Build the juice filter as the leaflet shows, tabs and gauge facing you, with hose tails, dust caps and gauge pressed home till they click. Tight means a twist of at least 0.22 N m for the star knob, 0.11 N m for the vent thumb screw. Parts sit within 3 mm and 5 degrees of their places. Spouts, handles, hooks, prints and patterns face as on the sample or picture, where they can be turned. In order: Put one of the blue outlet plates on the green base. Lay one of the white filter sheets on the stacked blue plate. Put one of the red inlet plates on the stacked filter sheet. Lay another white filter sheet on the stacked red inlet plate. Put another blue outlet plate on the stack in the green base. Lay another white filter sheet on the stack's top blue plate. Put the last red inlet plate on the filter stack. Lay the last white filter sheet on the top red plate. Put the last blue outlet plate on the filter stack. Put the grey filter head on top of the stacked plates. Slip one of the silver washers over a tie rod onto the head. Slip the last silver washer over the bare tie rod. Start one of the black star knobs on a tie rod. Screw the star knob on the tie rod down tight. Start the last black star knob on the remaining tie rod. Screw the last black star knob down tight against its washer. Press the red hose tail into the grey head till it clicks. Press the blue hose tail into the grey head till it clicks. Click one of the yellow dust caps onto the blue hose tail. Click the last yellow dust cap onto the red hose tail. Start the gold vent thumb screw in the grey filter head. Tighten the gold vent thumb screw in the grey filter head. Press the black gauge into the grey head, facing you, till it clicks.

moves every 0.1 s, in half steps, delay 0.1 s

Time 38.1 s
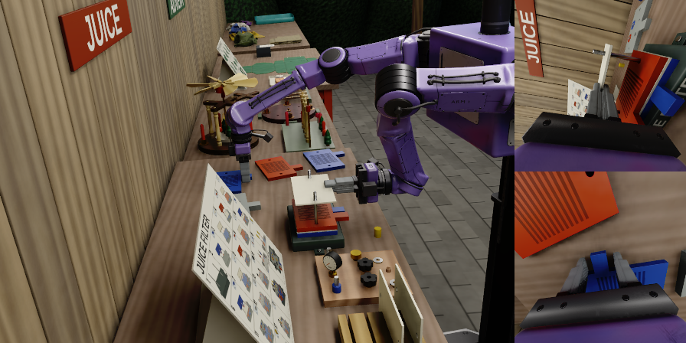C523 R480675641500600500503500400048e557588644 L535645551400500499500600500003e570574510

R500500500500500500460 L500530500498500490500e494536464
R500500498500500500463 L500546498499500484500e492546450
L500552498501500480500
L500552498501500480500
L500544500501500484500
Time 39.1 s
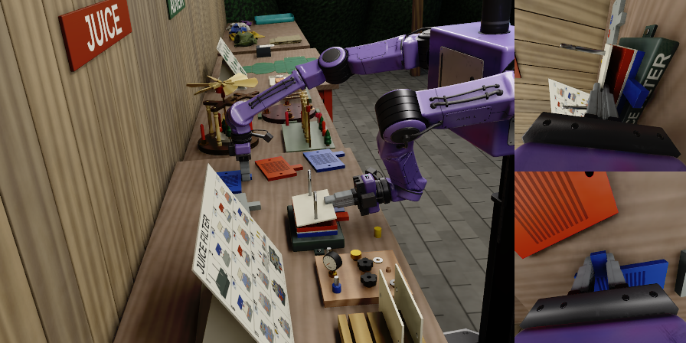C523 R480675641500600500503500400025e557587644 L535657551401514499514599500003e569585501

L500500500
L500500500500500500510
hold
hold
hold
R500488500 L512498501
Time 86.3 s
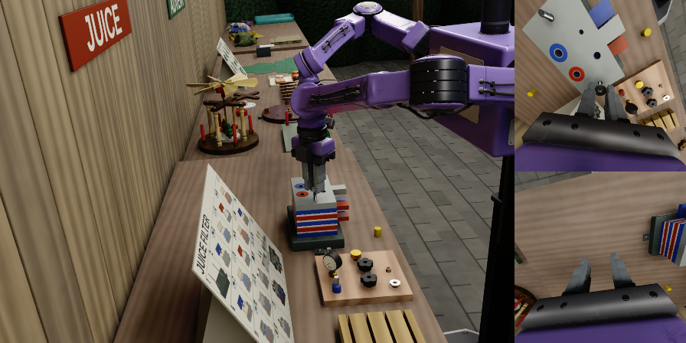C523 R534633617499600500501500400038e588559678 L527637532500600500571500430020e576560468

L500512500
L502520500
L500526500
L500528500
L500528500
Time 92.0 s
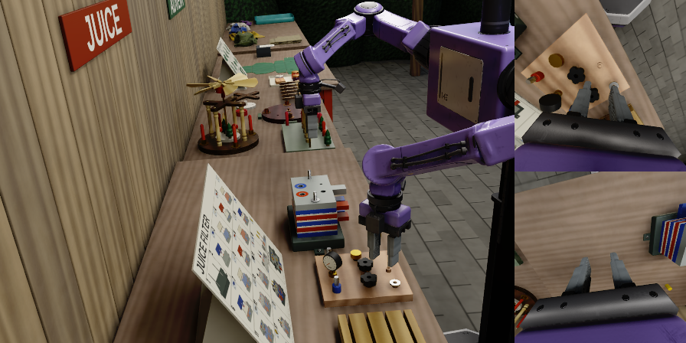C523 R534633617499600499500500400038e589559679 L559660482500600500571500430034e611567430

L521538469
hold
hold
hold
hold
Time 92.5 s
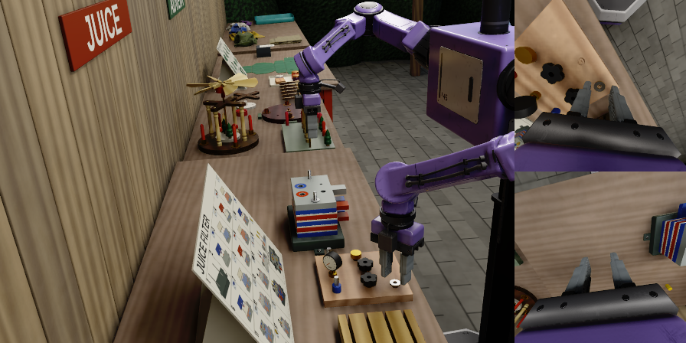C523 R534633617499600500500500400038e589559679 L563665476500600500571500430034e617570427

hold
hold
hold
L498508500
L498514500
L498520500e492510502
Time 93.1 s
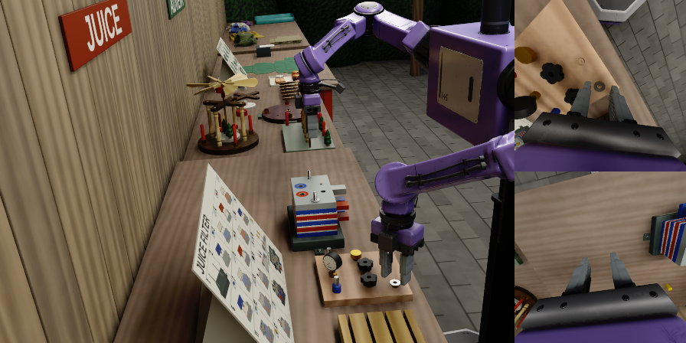C523 R534633617499600500500500400038e589559679 L563666476500600500571499430034e617570427

L498520500e496512500
L500516500
hold
hold
L500500500500500500466
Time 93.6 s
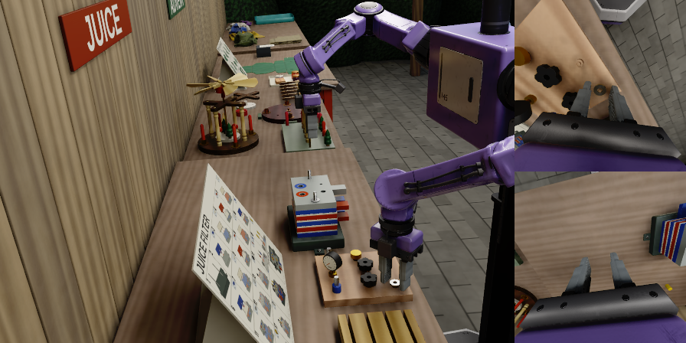C523 R534633617499600500500500400038e589559679 L562669476500600500571499430034e615572427

hold
hold
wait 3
L500488500
L500476502
L500458504
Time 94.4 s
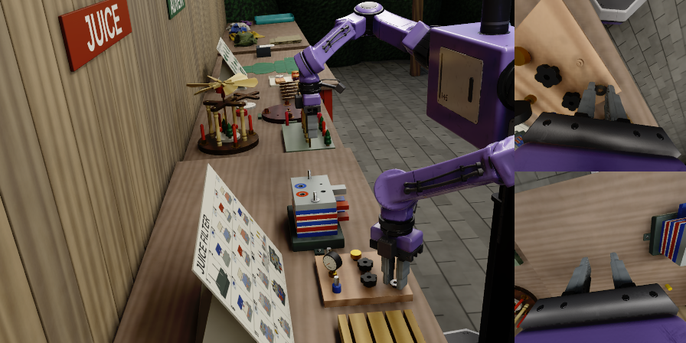C523 R534633617499600500500500400038e589559679 L562669476500600500571499430021e616572427

L497448512
L486440537
L473438565
L462434590
L458432604
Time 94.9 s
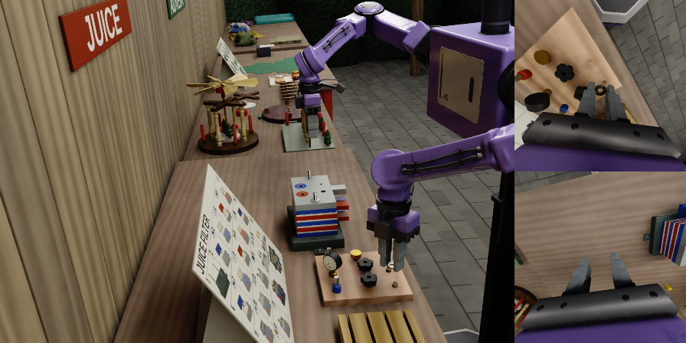C523 R534633617499600500500500400038e589559679 L561659481500600500571500430021e614568428

L455430610
L457430612502500500500
L457432612
L457434614
L455440616
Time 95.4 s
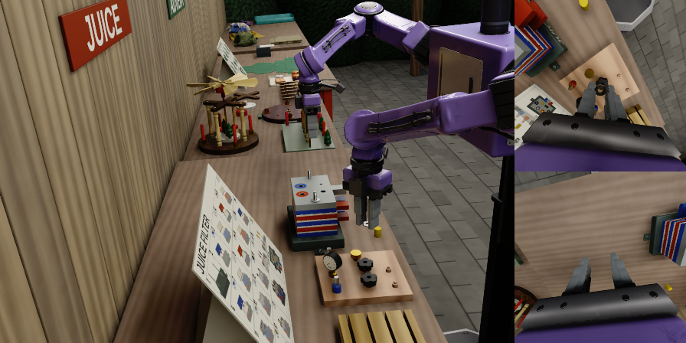C523 R534633617499600500500500400038e589559679 L552645503500600499572499430021e597560439

L453448620e426484585
L451460624
L451470626
L451482628
L451490628
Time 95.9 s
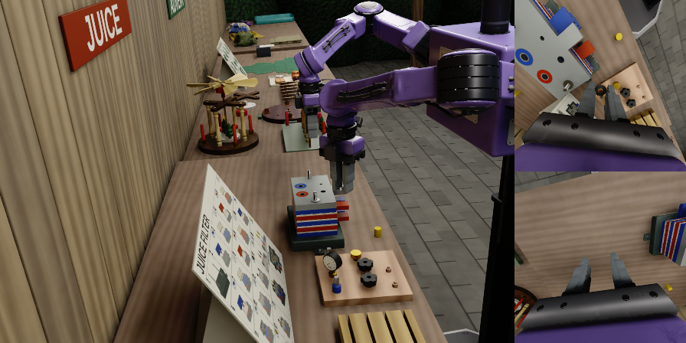C523 R534633617499600500500500400038e589559679 L543635524501600499571499430021e582556457

L449496630
L449500628
L451500622
L455502610
L464510585
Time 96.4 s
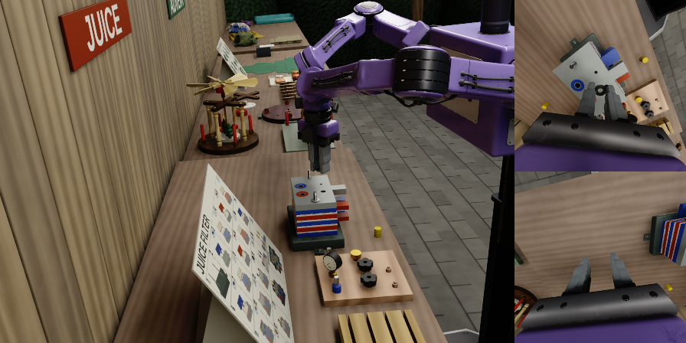C523 R534633617499600500500500400038e589559679 L532633553501600500571499430021e571559482

L476518557
L485524529
L492524510
hold
hold
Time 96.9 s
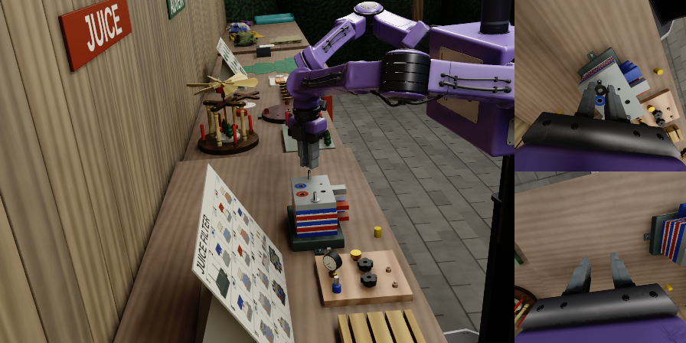C523 R534633617499600500500500400038e589559679 L527636565501600500571500430021e569563496

L500502500
hold
L500500500
hold
hold
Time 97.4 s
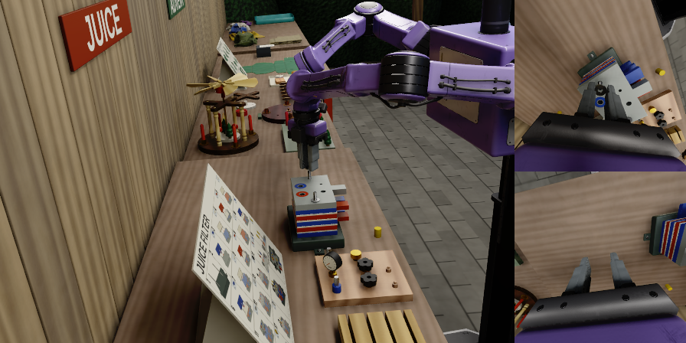C523 R534633617499600500500500400038e589559679 L527637565500600500571500430021e569563496

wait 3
L500506500
L500512500
L500522500
L500526500
L500530500
L500528500
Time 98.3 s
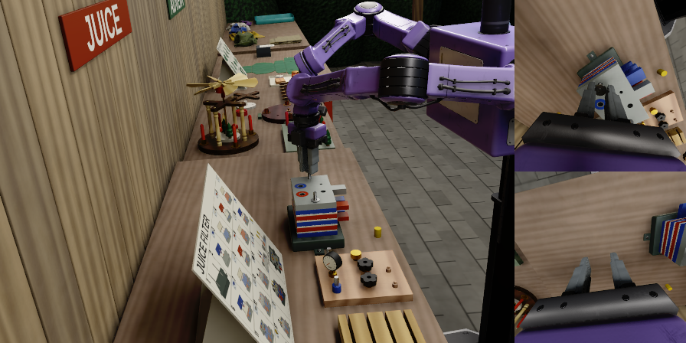C523 R534633617499600500500500400038e589559679 L527640565500600500571500430021e569565496

L502524498
L502520498
hold
L500506500
hold
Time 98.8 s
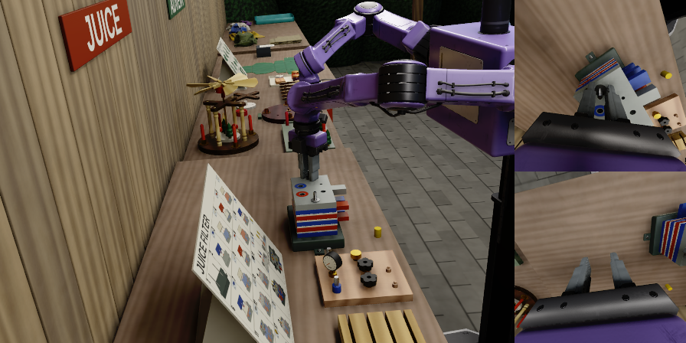C523 R534633617499600500500500400038e589559679 L527645565500600500571500430020e569567496

hold
hold
L500502498
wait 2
L502502500
L502502502
L500502502
hold
L498502502
L498502500
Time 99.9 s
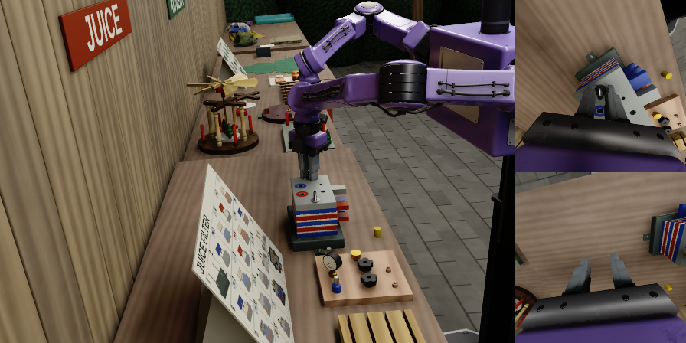C523 R534633617499600500500500400038e589559679 L527645565500600500571500430020e569567496

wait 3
L500502498
L502502496
L502502498
L504502500
L502502502
L500502504
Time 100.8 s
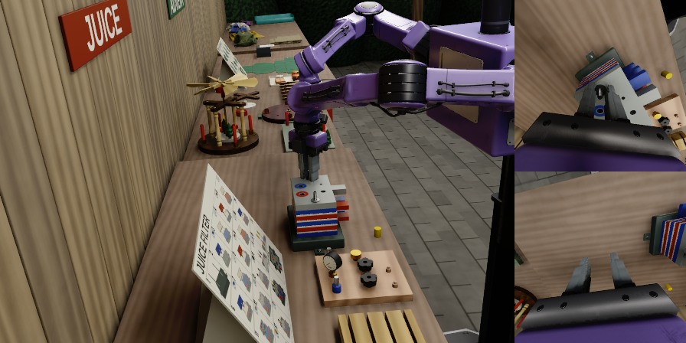C523 R534633617499600500500500400038e589559679 L527645565500600500571500430021e569567496

hold
L498502502
L496502500
L496502498
L498502498
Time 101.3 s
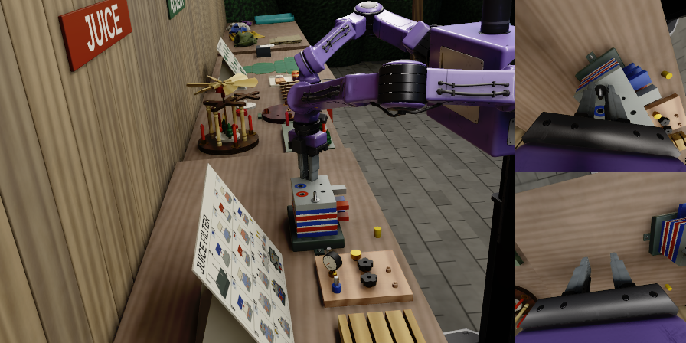C523 R534633617499600500500500400038e589559679 L527645565500600500571500430020e569568496

L500502498
hold
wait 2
L502502500500500500510
L502502500500500500508
hold
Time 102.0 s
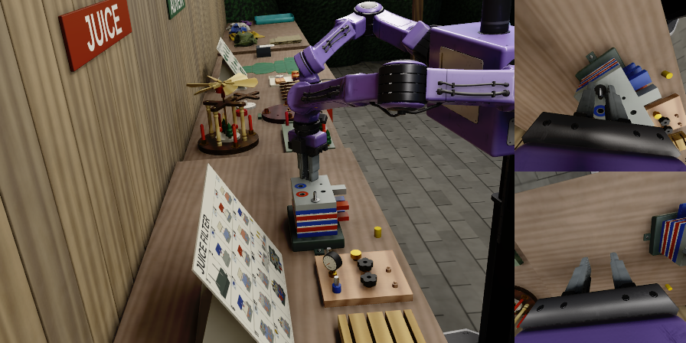C523 R534633617499600500500500400038e589559679 L527645565500600500571500430029e569567496

L500502500
L500488500
L500460500
L502440494500498500500
L505436482500496500500
L512452454500490500503
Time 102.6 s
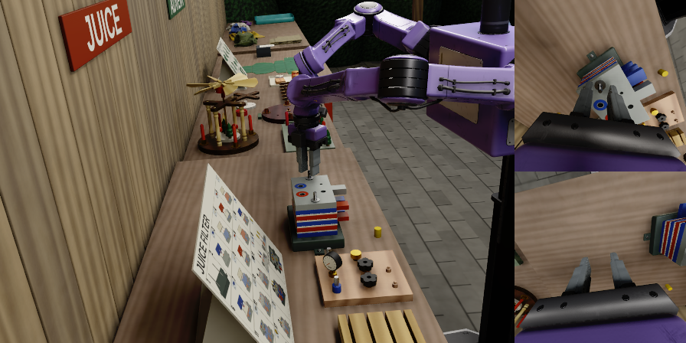C523 R534633617499600500500500400038e589559679 L527639565500600500572500430029e569565496

L519472421500482500500
L529488391500476500500
L533496371500472498500
L536500363500470498505
L538500359500468498500
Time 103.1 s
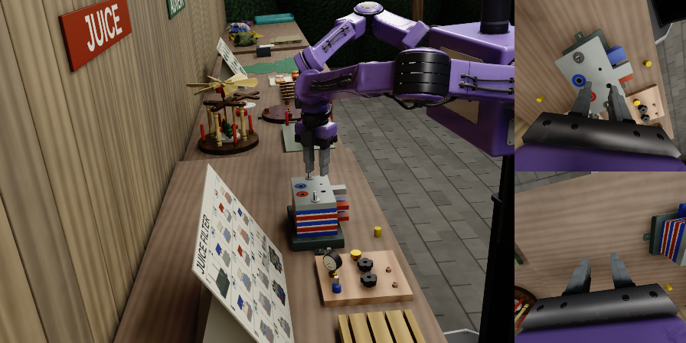C523 R534633617499600499500499400038e589559679 L531634547500600500581501441037e572559479

L538500359500466498503
L540502360498466498500
L538508359498468500500
L538520359498468500500
L536534363500466500505
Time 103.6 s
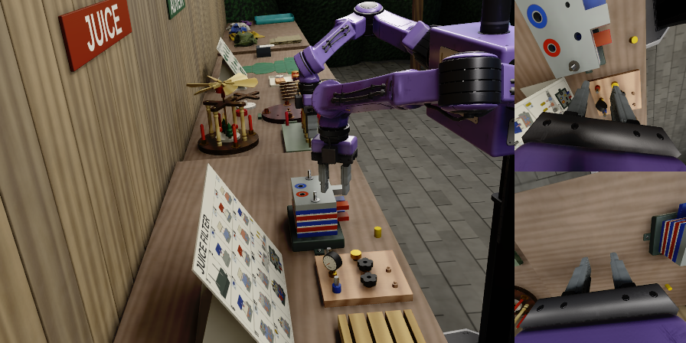C523 R534633617499600499500499400038e589559679 L538634521500600500591500459040e584557454

L535552369500466498500
L533570377498466498500
L531584387498466498500
L528592395498468500505
L526596403500468500500
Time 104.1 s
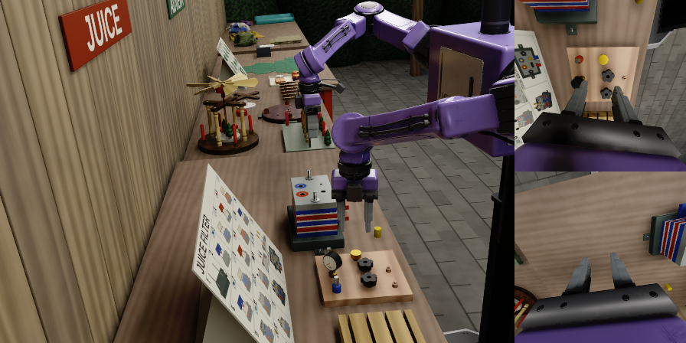C523 R534633617499600500500500400038e589559679 L545647493500600500599500483050e599562437

L523590419500474500500
L518580441500482500500e523540483
L509560464498490500500e514530489
L505536484e506520494
Le502508498
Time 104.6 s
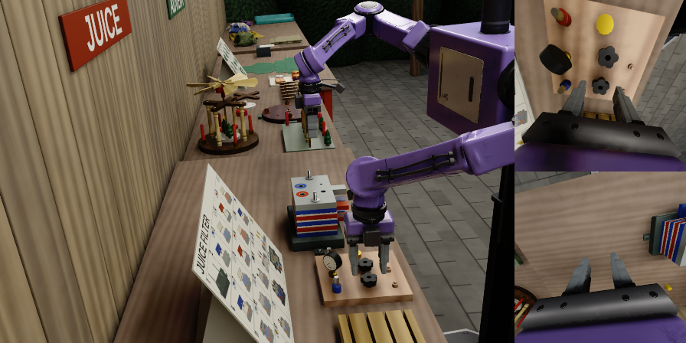C523 R534633617499600500500500400038e589559679 L549663480500600500600500498050e607570431

hold
hold
hold
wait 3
L500508500
L500518500500498500500
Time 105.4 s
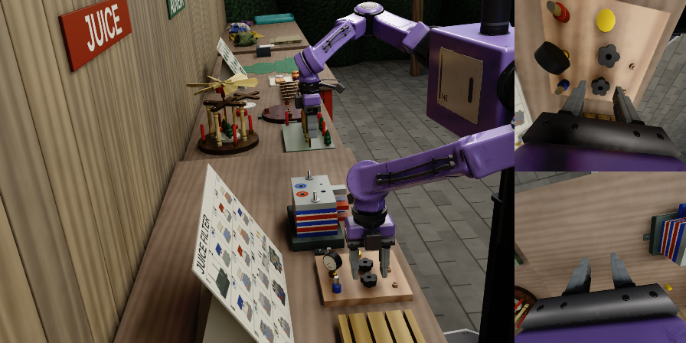C523 R534633617499600500500500400038e589560679 L549664479500600500600500498050e607572431

L500528500
L500528500
L500520500
hold
hold
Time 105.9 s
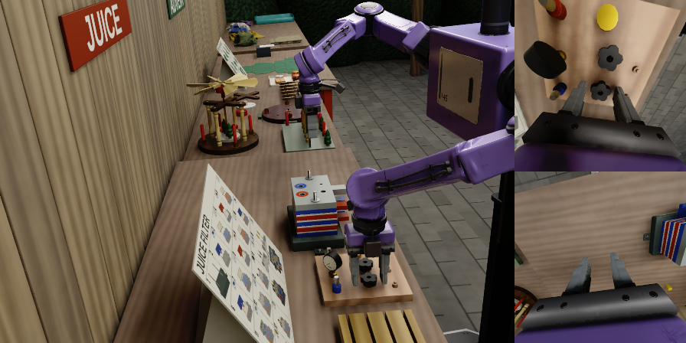C523 R534633617499600500500500400038e589560679 L549669479500600500600500499050e605573432

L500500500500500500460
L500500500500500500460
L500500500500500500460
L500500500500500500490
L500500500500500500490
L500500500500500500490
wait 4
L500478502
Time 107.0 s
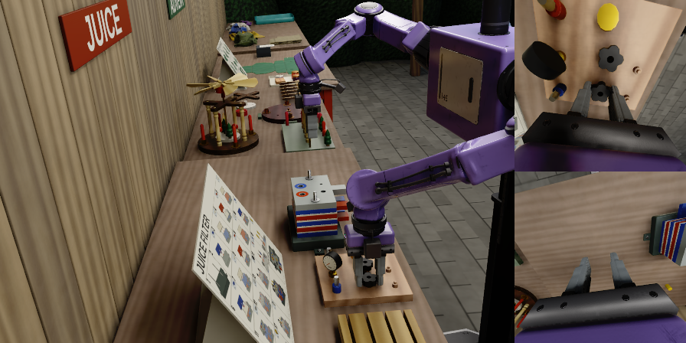C523 R534633617499600500500500400038e589560679 L549669479500600500600500499033e605573432

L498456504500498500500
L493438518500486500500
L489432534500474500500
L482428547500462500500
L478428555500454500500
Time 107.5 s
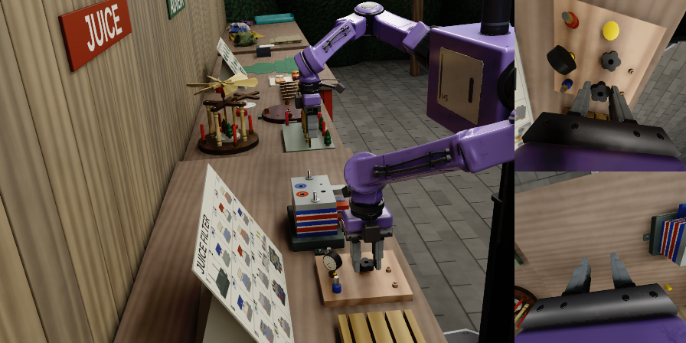C523 R534633617499600500500500400038e589560679 L548660482500600500600500508034e606570432

L474428559500450500500
L475428561500450500500
L475428561500450500500
L475430561500450500500
L473434563500450500500
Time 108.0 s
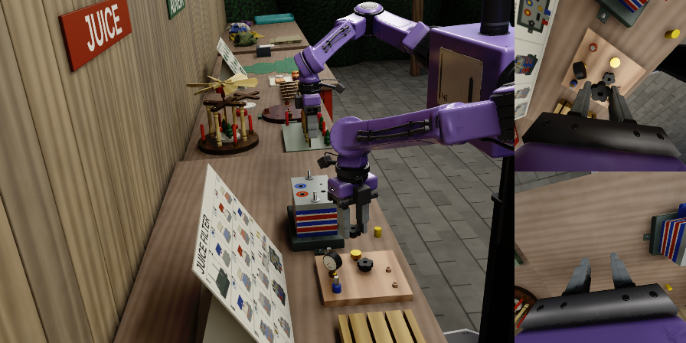C523 R534633617499600500500500400038e589560679 L543645494500600500591500541033e599565437

L473440565502450500500
L471448569502450500500
L471456573502450500500
L469468577500452500500
L467478581500452500500
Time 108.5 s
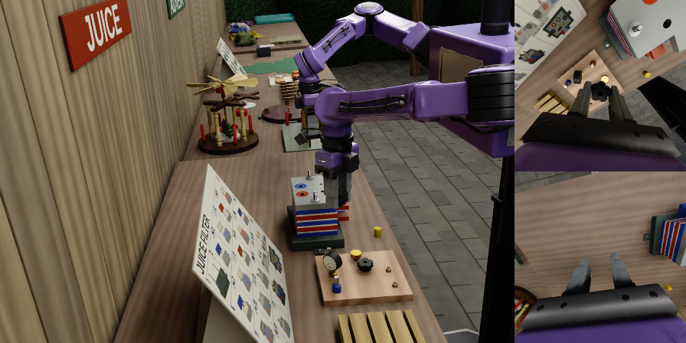C523 R534633617499600500500500400038e589560679 L537634508500600500571500571033e591560445

L464486585500450500500e445508564
L464494587500450500500
L464498587500452502500
L469502581500456502500
L475508563500466502500
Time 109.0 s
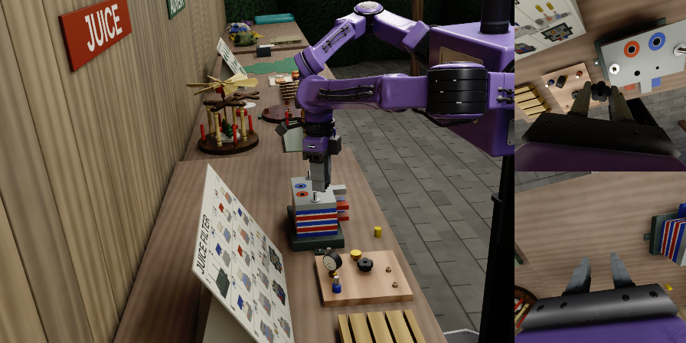C523 R534633617499600500500500400038e589559679 L530631525501600500542500591033e580561458

L484516541502476502500
L491522522
L496522508
L498516502
hold
